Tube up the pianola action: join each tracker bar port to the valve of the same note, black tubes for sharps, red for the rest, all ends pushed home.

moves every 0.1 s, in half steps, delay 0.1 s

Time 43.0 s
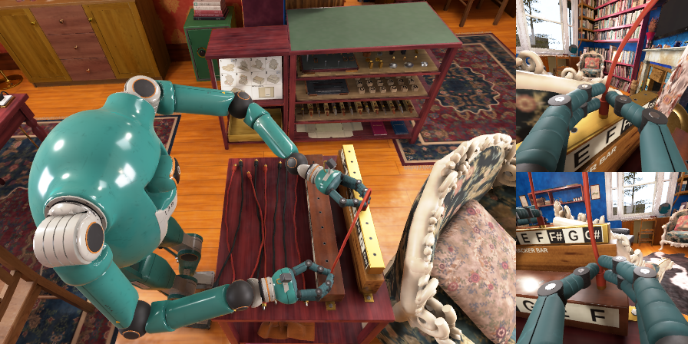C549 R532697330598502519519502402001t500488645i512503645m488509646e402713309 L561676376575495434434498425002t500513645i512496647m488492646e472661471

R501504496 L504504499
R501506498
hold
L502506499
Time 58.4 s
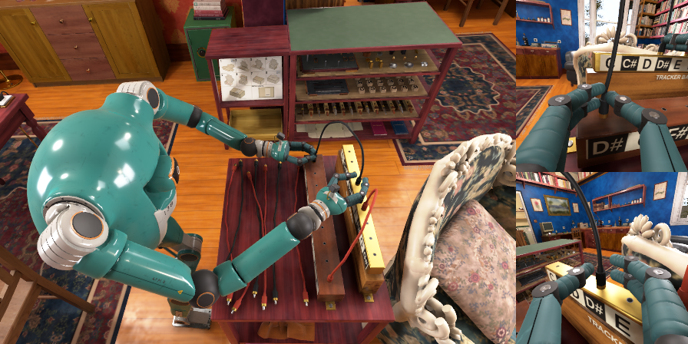C549 R561676393578497562562501422020t500481646i512518647m488518647e451691321 L534697442597499477477501403002t500513645i512496647m488491647e418694499

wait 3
R509504502
R511506501
hold
hold
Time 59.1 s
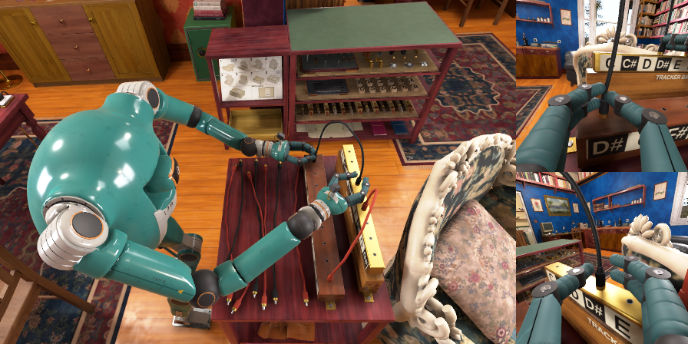C549 R561676393578497562562501422020t500481646i512518647m488518647e452690321 L534697442597499477477501403002t500513645i512496647m488491647e418694499

hold
L505530503
L505526503
L509532502
L509538502
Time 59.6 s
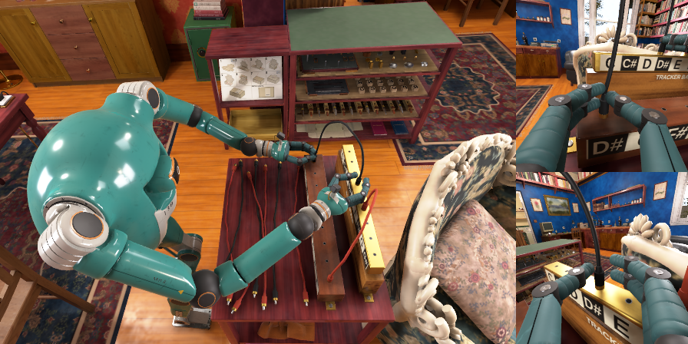C549 R561676393578497562562501422020t500481646i512518647m488518647e452690321 L534696442597500477477501403002t500513645i512496647m488491647e419693500

L505540503
L501540504
L504538505
L506538505
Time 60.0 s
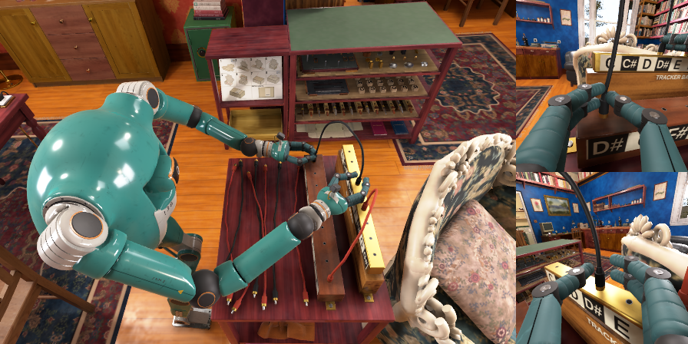C549 R561676393578497562562501422020t500481646i512518647m488518647e452690321 L534697442597499477477501403002t500513645i512496647m488491647e418694499

L505538503
L506538498
hold
L505538503
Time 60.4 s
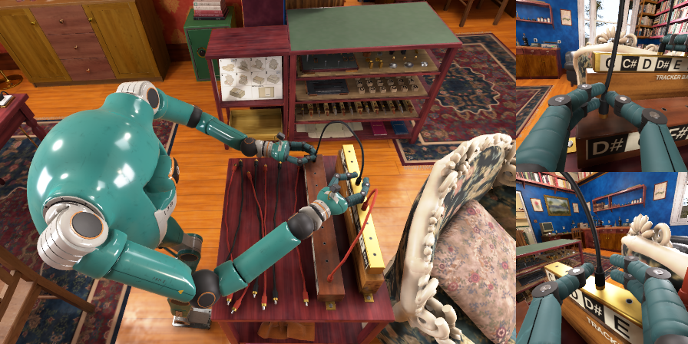C549 R561676393578497562562501422020t500481646i512518647m488518647e452690321 L535697442597499477477501403002t500513645i512496647m488491647e418694499

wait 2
L505532503
L507528502
L509534502
L509540502
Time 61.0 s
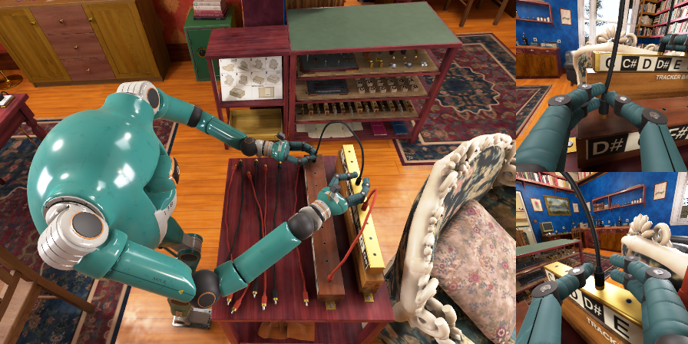C549 R561676393578497562562501422020t500481646i512518647m488518647e452690321 L535697442597500477477501403002t500513645i512496647m488491647e419693500

L505542503
L501540504
L504540505
L506540507
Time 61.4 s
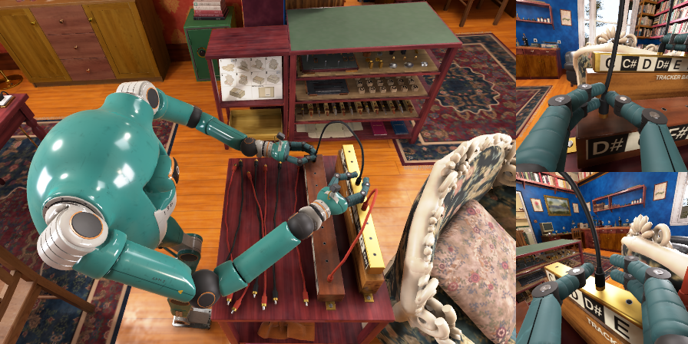C549 R561676393578497562562501422020t500481646i512518647m488518647e452690321 L534697442597499477477501403002t500513645i512496647m488491647e418694499

L507540502
L505540496
L504540499
L505540503
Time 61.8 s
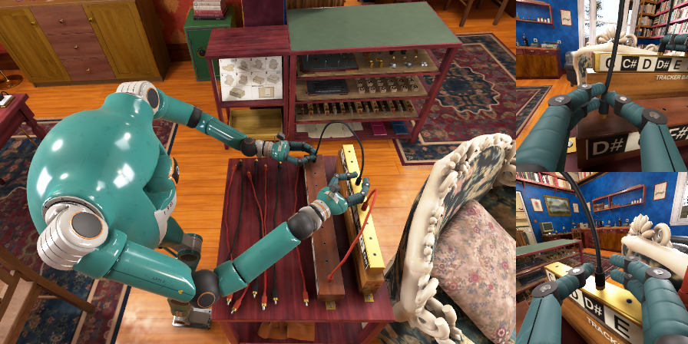C549 R561676393578497562562501422020t500481646i512518647m488518647e452690321 L535697442597499477477501403002t500513645i512496647m488491647e418694499

hold
hold
hold
L505524503
L505508503
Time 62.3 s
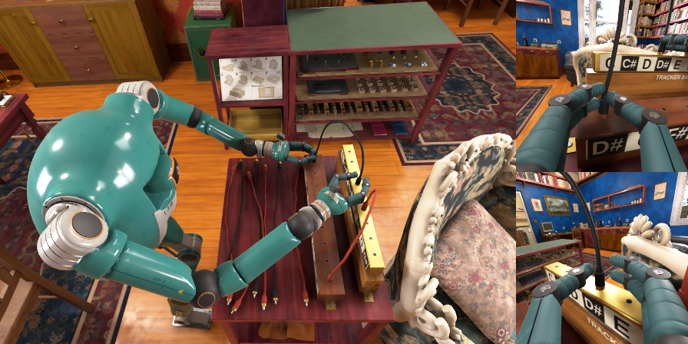C549 R561676393578497562562501422020t500481646i512518647m488518647e452690321 L534697442597499477477501403002t500513645i512496647m488491647e418694499

L507500502
R502500501 L507494502
L506498500
L506504500
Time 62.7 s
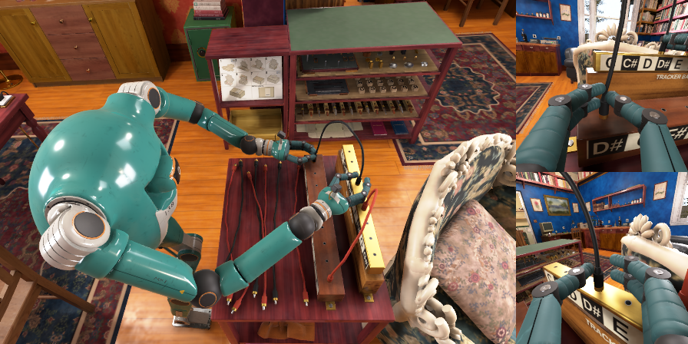C549 R562676393578497562562501422020t500481646i512518647m488518647e452691321 L535696442597502477477500403002t500513645i512496646m488492647e420691502

L504506501
hold
hold
L504504501t500481491i500515492m500516493
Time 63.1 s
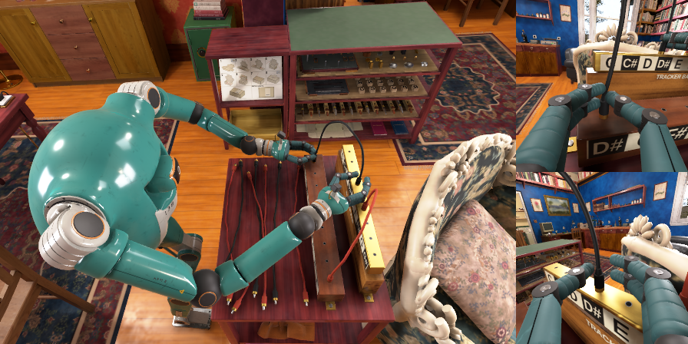C549 R562676394578497562562501422020t500481646i512518647m488518647e452690321 L535696442597502477477500403002t500513645i512496646m488492647e420691502

R500504500 L504502501t500491496i500503497m500506497
R494504495 L499502502t500502499i500490499m500495499
R489502491 L491502505t500506501i500486500m500491500
R475502480497498503500 L478500509505508503500t500507501i500486501m500490500
R464498471495496504500 L465496510509516504500i500492501m500493501
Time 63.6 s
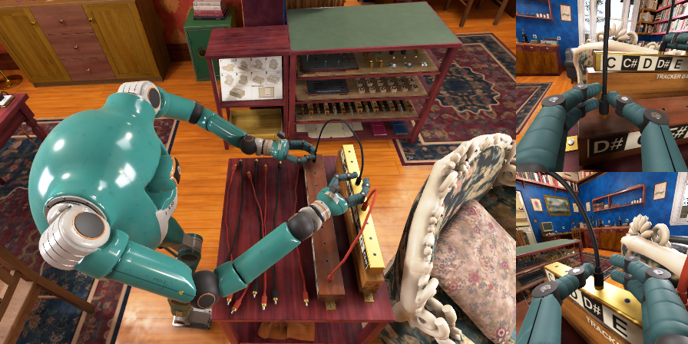C549 R561676392578497562562501422020t500481646i512518647m488518647e451692321 L534696442597502477477500403010t500515645i512489646m488488646e419691502

R453496460489496505500 L458492514512526507500t500502500m500498500
R445496454486496508500 L456488515517534508500
R440494451484496511500 L456486515521542508500t500499500
R439496449481494512500 L458486514524546512500i500501500
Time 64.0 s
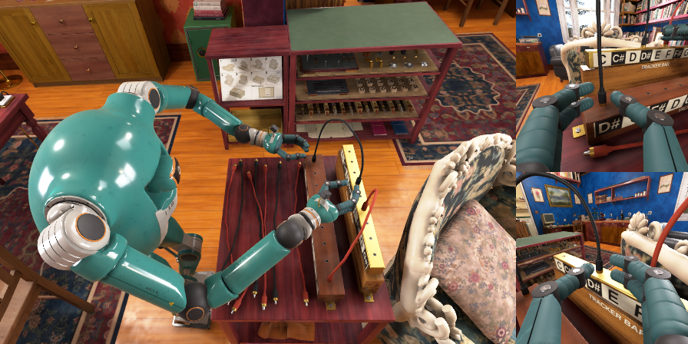C549 R551675385576505564565498424020t500481646i512518647m488518647e443696314 L525694444591509460459508409021t500520645i512481647m488482647e416677515

R439496449481492512500 L461484516524548512500
R439496449481492512500 L461484516524548512500
R438498451479492512500 L458488514527546513500e502424520
R434498453477492515500 L459488510529542512500
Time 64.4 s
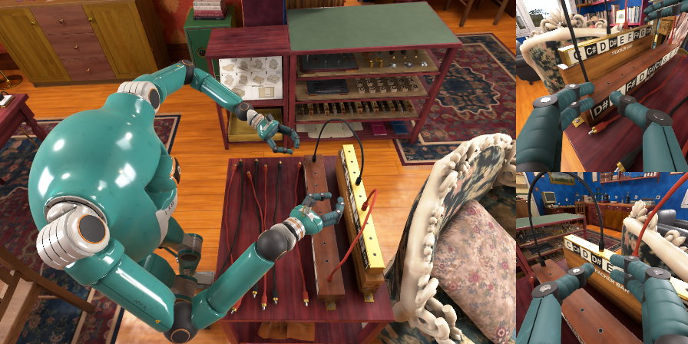C549 R537674373572521566568492427020t500481646i512518647m488518647e438697301 L516691447571526434430519431020t500519645i512482647m488482646e415655525

R430508454472490519500e487468427 L458496506532534516500
R425518455466488520500e489460426 L457500502534526517500
R417528458461486524500e493454431 L456508500539518518500
R413536459458486527500e497450438 L454512499541512519500
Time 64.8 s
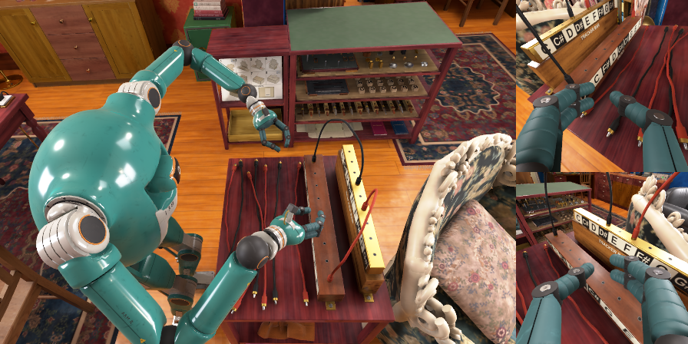C549 R521676363564544563574487434020t500481646i512518647m488518647e434690286 L506690448548550428413523457020t500519645i512482647m488482646e418636527

R412540461456486529500 L453514497544508521500
R410540462455484530500 L453514497545506520500
R410540462454484528500 L456516498545504518500
R410542464454484528500 L456516498545504518500
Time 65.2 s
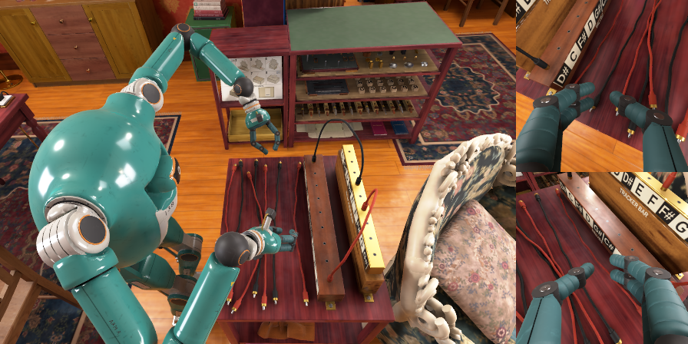C549 R501685353546574549583483447020t500481646i512518647m488518647e434680274 L495694448535576445407521471020t500519645i512482647m488482646e422623525

R410544464455484530500 L457516496545504518500
R412542463455484530500 L457518496545506520500
R415544464458484527500e520450484 L458522498544506521500
R420544467462486526500e520434477 L458524498539504520500
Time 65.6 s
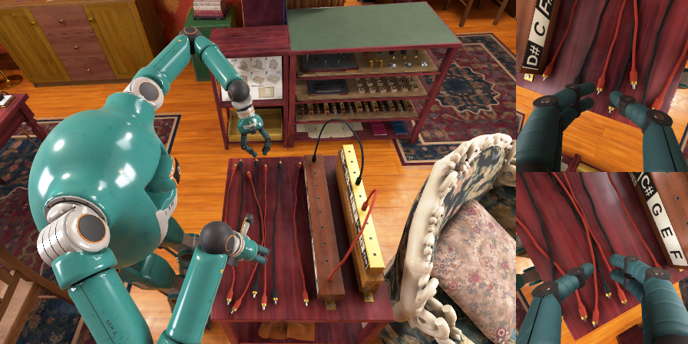C549 R481695344524594524592486463020t500481646i512518647m488518647e436671270 L485698448522594473403517480020t500519645i512482647m488482646e430627523

R431542472467490522500e520438484 L464526498534504517500
R444538479475492516500e513466494 L472524498527504515500
R463530486484494511500 L481522499518502513500
R478518490492498507500 L489516499511502509500
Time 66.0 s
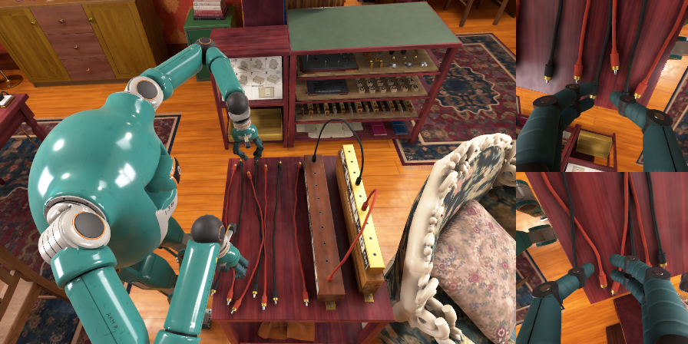C549 R465704337508600501596492473020t500481646i512518647m488518647e439660266 L477703448509600498401509486020t500519645i512482647m488482646e442635517

R491508496 L496508499
hold
hold
hold
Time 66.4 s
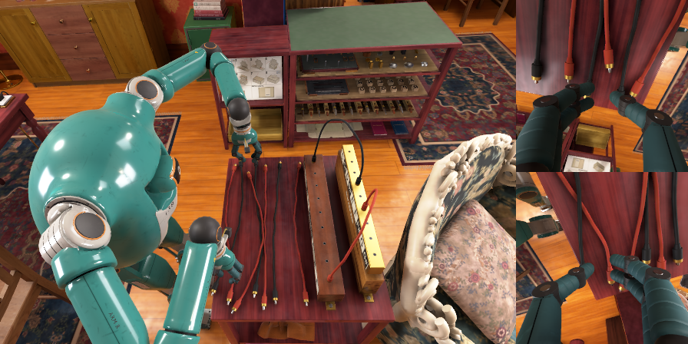C549 R462706335505600497596494474020t500481646i512518647m488518647e439661266 L476705448505600502401505487020t500519645i512482647m488482646e445637515

R500500500
hold
R496498499
R494498500
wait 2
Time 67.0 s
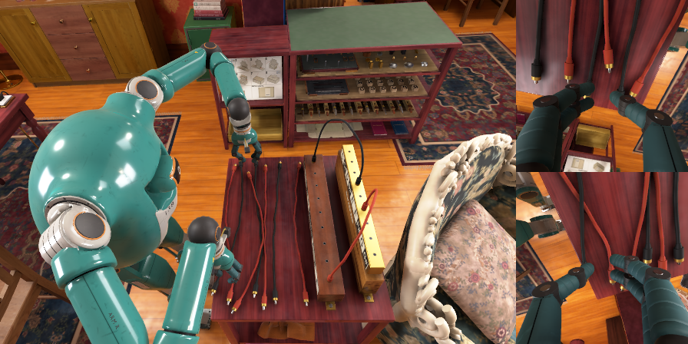C549 R461706335505600497596494474020t500481646i512518647m488518647e439661266 L476705448505600502401505487020t500519645i512482647m488482646e445637515

hold
B496500501
B486500503
B477499505
B478499505
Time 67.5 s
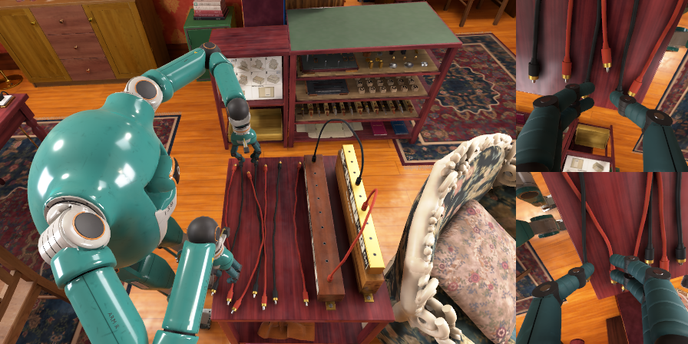C549 R460706335505600497597494474020t500481646i512518647m488518647e437661266 L474706449505600502401505487020t500519645i512482647m488482646e442637515

B488500502
hold
hold
hold
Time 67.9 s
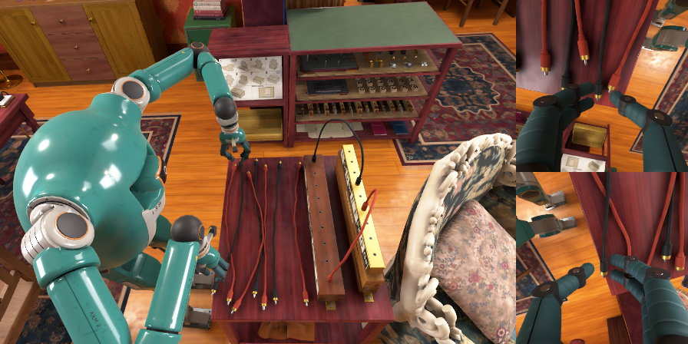C549 R453706336506600497597494475020t500481646i512518647m488518647e432661267 L466705449505600502401506486020t500519645i512482647m488482646e435637516

hold
hold
hold
L502502501t500499500i500501500
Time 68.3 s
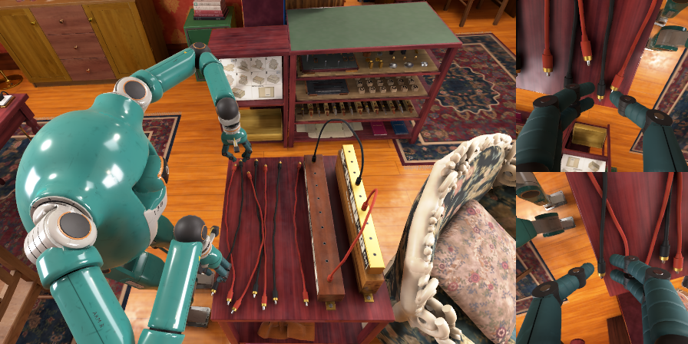C549 R453706336506600497597494475020t500481646i512518647m488518647e432661267 L467705449505600502401506486020t500519645i512482647m488482646e435637516

L499510511500502500500t500498500i500502500m500501500
L498522521500504500500t500492497i500506498m500506498
L498534528500504500500t500498500i500502500m500501500
L499540525500504500500t500493497i500506498m500506498
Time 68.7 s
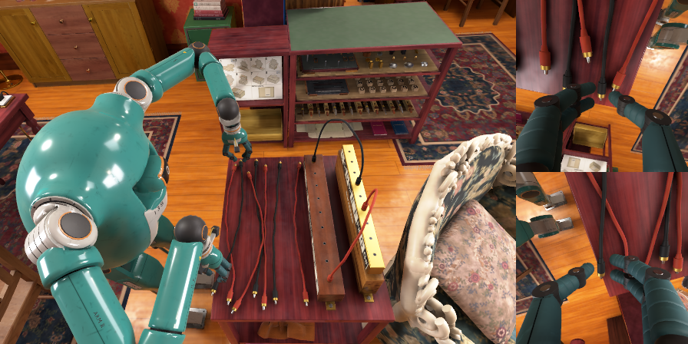C549 R454706336505600497597494475020t500481646i512518647m488518647e432661267 L467708452505600502401505488015t500516645i512484646m488483646e433637517

L500534515t500502501i500499501m500500501
L504526505t500498500i500502500m500502500
L510516499t500504502i500497501m500498501
L516506499m500499501
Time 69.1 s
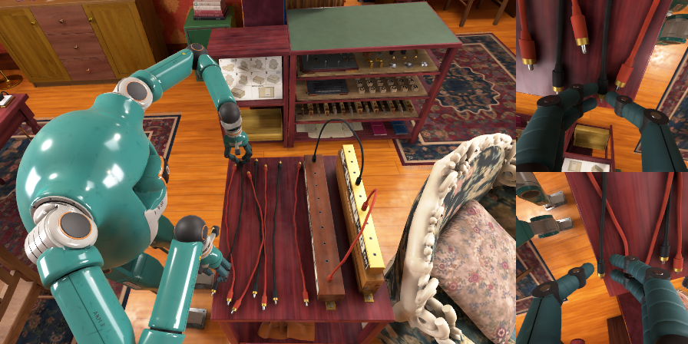C549 R454706336505600497597494475020t500481646i512518647m488518647e432661267 L467715455505600502401505490010t500514644i512487646m488486646e431639518

L525504501
L527500500
L521494500
L512488499
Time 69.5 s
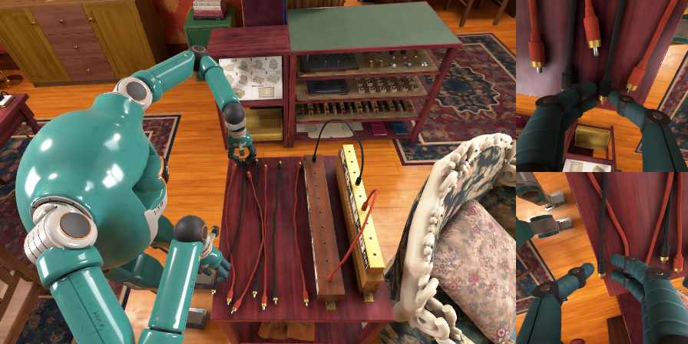C549 R453706336505600497597494475020t500481646i512518647m488518647e432661267 L471715455505600502401505490015t500517645i512485646m488485647e433641517

L503480489
L498476478
L499482469
L503490468
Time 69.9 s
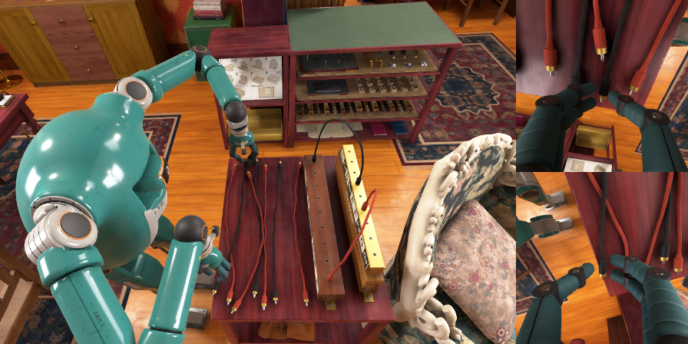C549 R454706336505600497597494475020t500481646i512518647m488518647e432661267 L472711453505600502401505490014t500517645i512485646m488485647e435640516

L503496480
hold
L500500500
hold
Lt500503500i500497500m500497500
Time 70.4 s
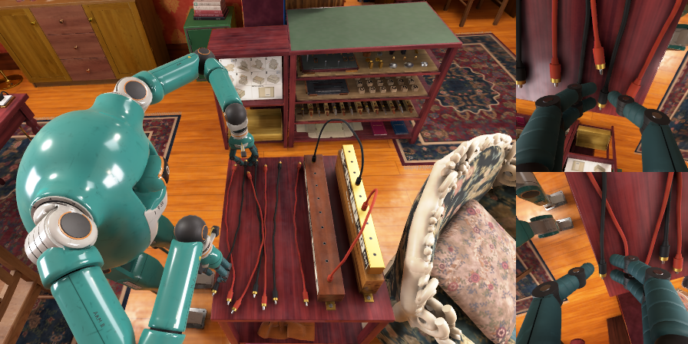C549 R454706336505600497597494475020t500481646i512518647m488518647e432661267 L473710449505600502401505490014t500517645i512485646m488485647e438642514

R501508498 L499502498500506500500
R501518496500502500500 L499506498500512500500t500502500
R500528494500504500500 L499510498500516500500
R502532493500504500500 L499510496500520500500
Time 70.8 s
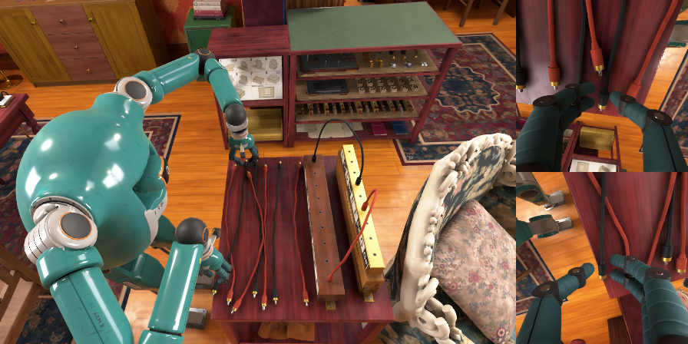C549 R454708336505600497596494474020t500481646i512518647m488518647e431661267 L473711448505600502400505495020t500519646i512482646m488482647e438642513

R503532495500504500500 L499510496500516500500
R503526497 L499510498500508500500
R506518498 L500508500
R508510498 L500508500
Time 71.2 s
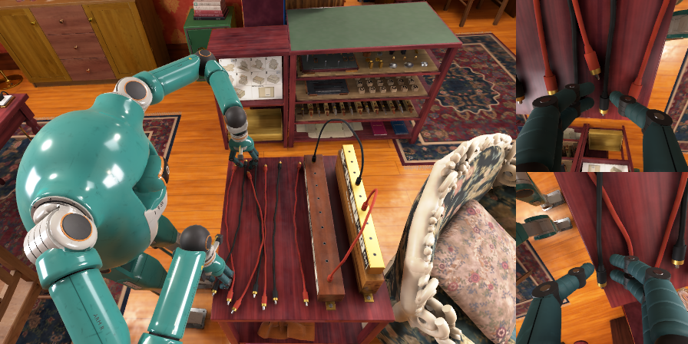C549 R454715335505600497596494472020t500481646i512518647m488518647e429664266 L473713448505600502400505505020t500519646i512482646m488482647e438643513

R510506497 L500508500
R510504497 L500510500
R506502498 L500510500
R504502501500500500500 L500510500
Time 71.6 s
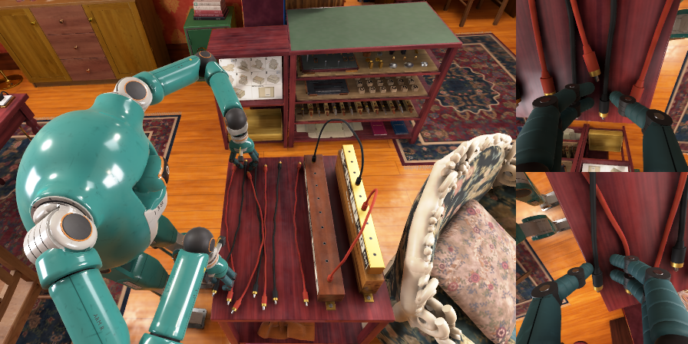C549 R456716334505600497596494472022t500479646i512518647m488518647e428664266 L473715448505600502400505505020t500519646i512482646m488482647e438644513

Rt500502499
Rt500503499
hold
R504502499t500503499
R502502499500498500500t500504499 L500504500500502500500t500501501
R499502502499486498500 L502502499500516500500
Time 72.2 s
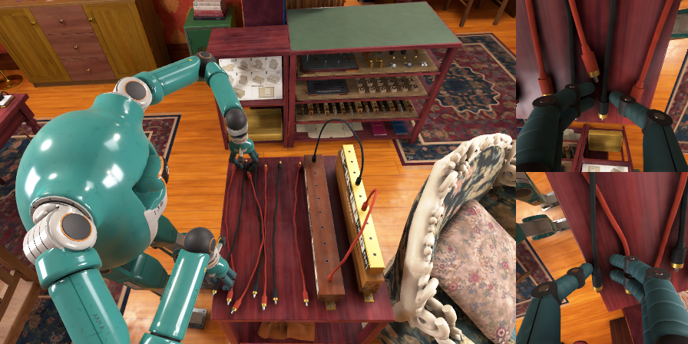C549 R456716334504600497596495472022t500479646i512518647m488518647e428664266 L473715448505600502400505505019t500519645i512482646m488482647e438644513

R495500504499474498500 L502502501499526498500
R494500502500480500500i500500499 L501502502499520498500
Rt500502499
R498502501t500499500 L499504502t500502501
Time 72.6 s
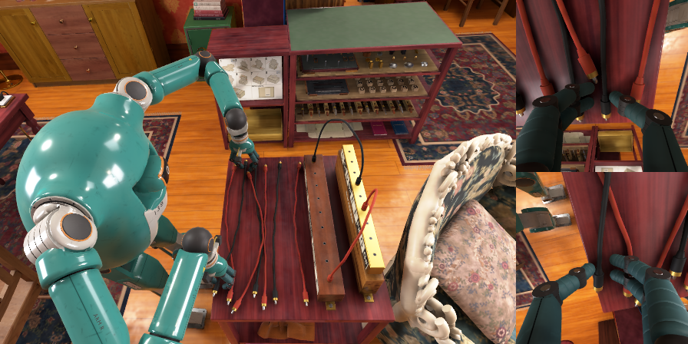C549 R455716335505600498599495485019t500482645i512518647m488518647e429664266 L473715447506600500402506518019t500518645i512482646m488482647e438644513

R500504500 L501506502
Rt500498501
Rt500498501
hold
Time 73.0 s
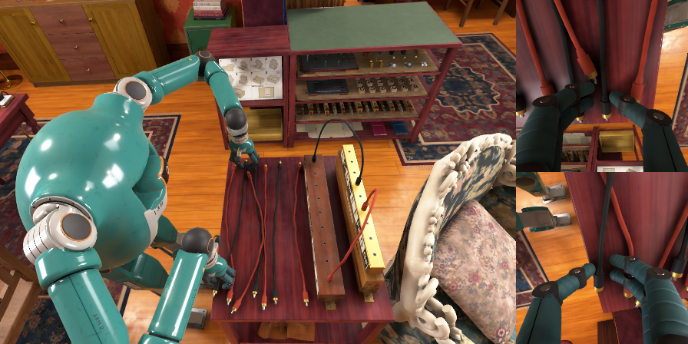C549 R455716335505600498599495485019t500482645i512518646m488518646e428664266 L473715447506600500402506518019t500518645i512482646m488482647e438644513

Rt500497501
Rt500502501i500497501m500496501 Lt500497500i500504500m500505499
Rt500504500i500496500m500496500 Lt500495500i500505500m500506500
Rt500504500i500496500m500495500
Ri500495500m500494500 L501506502t500495500i500505500m500505500
Rt500499500i500495500m500495500 Lt500495500i500505500m500505500
